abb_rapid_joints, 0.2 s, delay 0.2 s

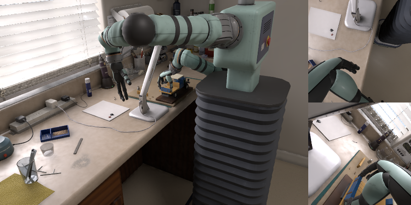R joints 18 3 -48 111 27 -123 95, 359 7 84, -1 0 -100, 100 -6 -1, 35, tips 13 7 105, 13 70 105, 5 38 53. L joints 68 89 -76 113 134 -114 46, 299 399 231, -71 41 -57, -49 29 82, 81, tips 13 10 103, 18 -89 104, 3 -90 105. Torso joints 408. Base. Camera -273 1112 612, 49 -76 -43, -85 -52 -4
T_ROB_R: MoveAbsJ [18.1,2.5,-47.8,111.1,26.8,-122.8,95.1], vmax, fine, tool0;
T_ROB_R: g_MoveTo 34.6;
T_ROB_R: Set_thumb [12.6,6.5,104.6];
T_ROB_R: Set_index [13.3,69.7,105.1];
T_ROB_R: Set_middle [5.4,37.7,53.2];
T_ROB_L: MoveAbsJ [67.7,88.6,-75.6,112.5,134.3,-113.9,45.6], vmax, fine, tool0;
T_ROB_L: g_MoveTo 80.6;
T_ROB_L: Set_thumb [12.7,10.3,103.3];
T_ROB_L: Set_index [17.8,-89.0,104.3];
T_ROB_L: Set_middle [3.5,-89.5,105.2];
Set_torso [408.4];
Set_base [0.0,0.0,0.0];

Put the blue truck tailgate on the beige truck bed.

T_ROB_R: MoveAbsJ [18.1,2.6,-47.8,110.9,26.8,-122.7,95.1], vmax, fine, tool0;
T_ROB_R: g_MoveTo 34.8;
T_ROB_R: Set_thumb [12.3,5.6,104.5];
T_ROB_R: Set_index [13.1,70.5,105.0];
T_ROB_R: Set_middle [5.5,37.8,53.1];
T_ROB_L: MoveAbsJ [67.7,88.6,-75.6,112.4,134.4,-114.0,45.6], vmax, fine, tool0;
Set_base [0.2,-0.1,0.0];
